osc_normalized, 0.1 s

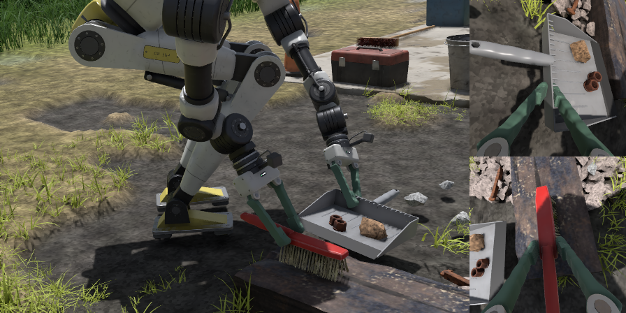R 215 -492 155, 44 -32 -84, -71 -70 -11, 35. L 443 -194 81, 10 -65 -76, -76 -54 36, 3. Camera 30 -1643 724, 6 95 -32, 99 -9 -6

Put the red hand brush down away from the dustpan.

[0.000, 0.003, -0.018, 0.000, 0.000, 0.000, 0.58, 0.019, 0.063, -0.024, -0.019, -0.007, 0.020, 1.00]
